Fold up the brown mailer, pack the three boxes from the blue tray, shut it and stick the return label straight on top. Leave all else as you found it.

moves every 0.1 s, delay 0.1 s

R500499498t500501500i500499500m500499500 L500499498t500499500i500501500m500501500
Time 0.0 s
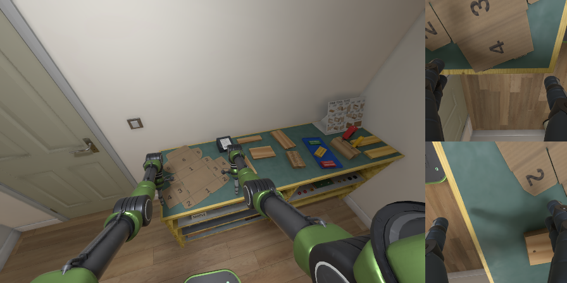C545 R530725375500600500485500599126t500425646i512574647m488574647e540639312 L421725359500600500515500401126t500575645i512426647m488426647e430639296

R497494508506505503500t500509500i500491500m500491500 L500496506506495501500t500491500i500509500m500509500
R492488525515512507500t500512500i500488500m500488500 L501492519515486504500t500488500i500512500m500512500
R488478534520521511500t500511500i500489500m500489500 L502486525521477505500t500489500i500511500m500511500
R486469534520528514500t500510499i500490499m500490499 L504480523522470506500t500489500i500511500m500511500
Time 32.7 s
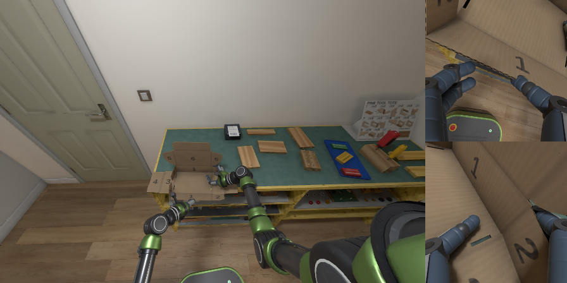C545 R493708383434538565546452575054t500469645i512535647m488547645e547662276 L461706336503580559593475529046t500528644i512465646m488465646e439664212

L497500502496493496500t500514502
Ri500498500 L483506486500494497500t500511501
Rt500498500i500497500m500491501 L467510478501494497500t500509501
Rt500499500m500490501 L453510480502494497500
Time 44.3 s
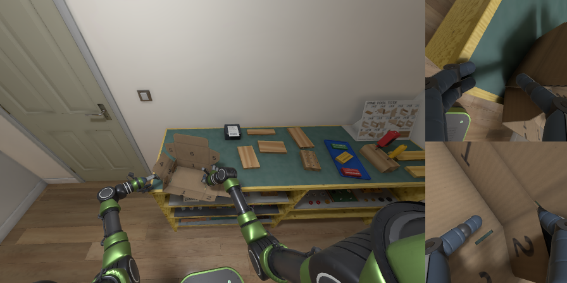C545 R489708384476561576565453559049t500473643i512539647m488541646e542663271 L412704363539575553566437541054t500535645i512465646m488465646e425662256

L515504494485485487500
L514503495485484488500t500503500
L513503495486483488500
L511501496486482489500
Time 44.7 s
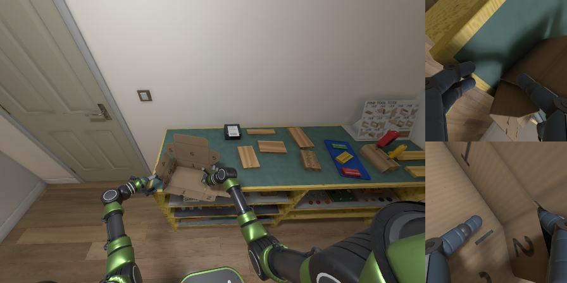C545 R489708384476561576565453559049t500473643i512539647m488541646e542663271 L417705361542578547549437560054t500536645i512465646m488465646e429663252

L511501495486482489500
L511501495486482489500
L512502495488482488500
L512503496491482486500
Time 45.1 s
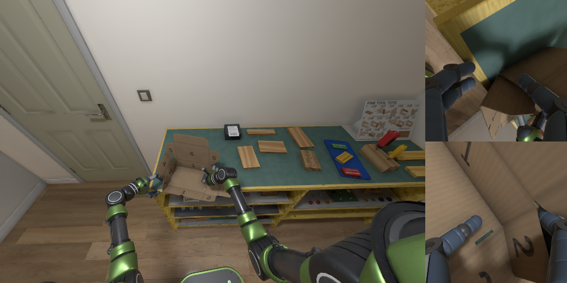C545 R489708384476561576565453559049t500473643i512539647m488541646e542663271 L420705359543579543528443577055t500537645i512465646m488465646e432665247

L513504497494482485500
L514504497496482485500t500500501
L514503498496483485500
L514500499496487485500
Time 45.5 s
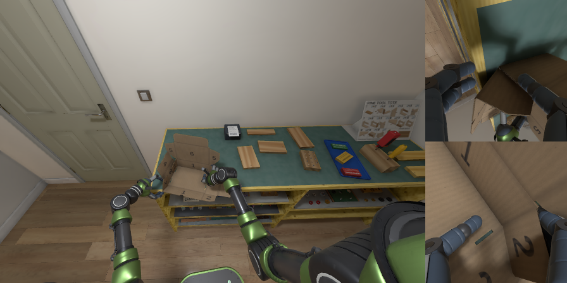C545 R489708384476561576565453559049t500473643i512539647m488541646e542663271 L423706358546575547503446584056t500538646i512465646m488465646e436665242

L511493503493495487500t500499500
L507486508490504489500t500499500
L504480519491510491500t500499500
L504478528494513492500
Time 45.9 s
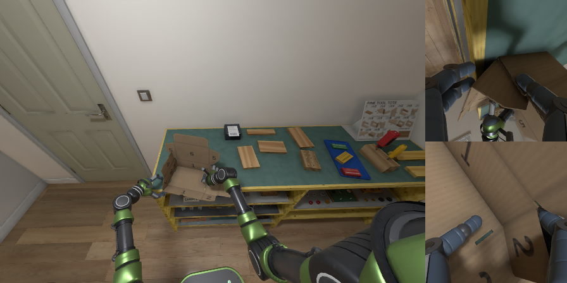C545 R489708384476561576565453559049t500473643i512539647m488541646e542663271 L426704359554572543491453588055t500537646i512465646m488464647e436666241

L505482531498513495500
L505487529500511498500m500504500
L504493521t500500499
Lm500508499
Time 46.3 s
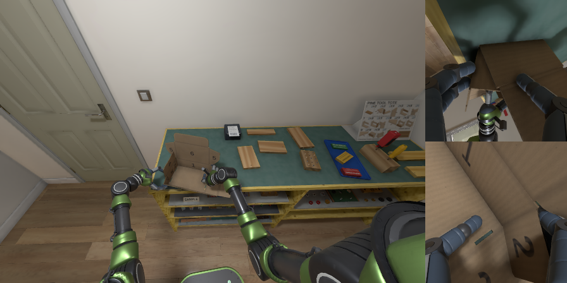C545 R489708384476560576566453559049t500473643i512539647m488541646e542663270 L428699367563570533500457590057t500535646i512465646m488459647e430663254

Lm500510499
Lm500511499
Lm500512499
hold
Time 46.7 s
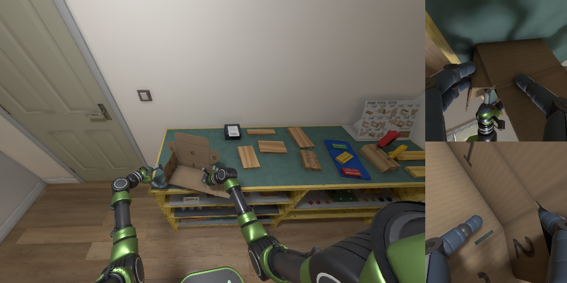C545 R490708384476560576566453558049t500473643i512539647m488541646e542663270 L428698369564570532502456590056t500535645i512465646m488460647e429662257

Lm500512498
L503499501504501500500t500502501m500512498
L503498503510502499500m500513498
L503498504516503498500
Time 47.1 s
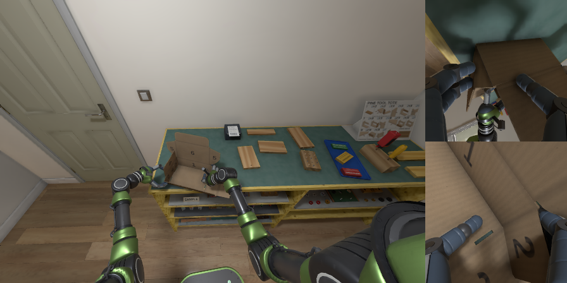C545 R490708384476560576566453558049t500473643i512539647m488541646e542663270 L428698369564569534502455589056t500536645i512465646m488463647e429662257

L502498505520504497500m500512498
L501497505522504497500
R503515497498499494500 L501496506523504497500m500510499
L501497505520503497500
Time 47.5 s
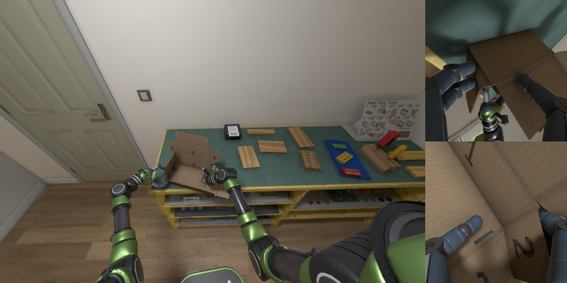C545 R490708384476560576566453558049t500473643i512539647m488541646e542663270 L428697370567560544504438578055t500537646i512465646m488466646e429662256

Lm500509499
L501500503507501499500i500501500
L501500502i500502500
Lt500499499i500503500m500507499
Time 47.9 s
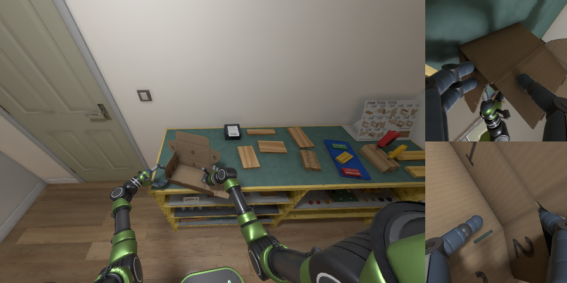C545 R490708384476560576566453558049t500474643i512539647m488541646e542663270 L428697371570552550504428569056t500537646i512463646m488467646e427662257

hold
Lt500498500m500506500
Lt500498500i500504500
R503515497499499495500 L502499503501501504500m500505499
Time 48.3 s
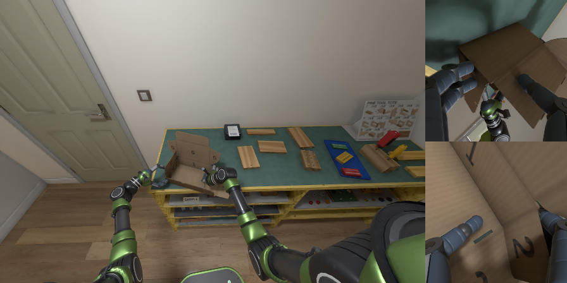C545 R490708384476560576566453558049t500474643i512539647m488541646e542663270 L428696371570551550504427569055t500537645i512463646m488467647e427662257

R502514496502499494500 L503497505501504511500i500505500m500505499
R502514496503499493500 L505494506502508517500t500498500m500504499
R502514496503499493500 L506493506503510520500i500506500
L507493505506512521500i500505500m500504499
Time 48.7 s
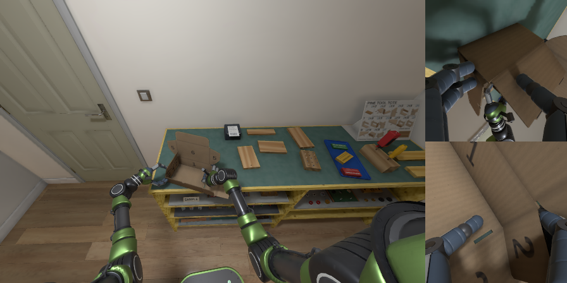C545 R490708384477558578566451557048t500474643i512540647m488541646e542663269 L428696372566558547516428567053t500535645i512464647m488466647e427661258

L508494503508513520500i500502500
L509495501508514521500
L510497499508513521500
L510499498506512522500t500501501i500501500
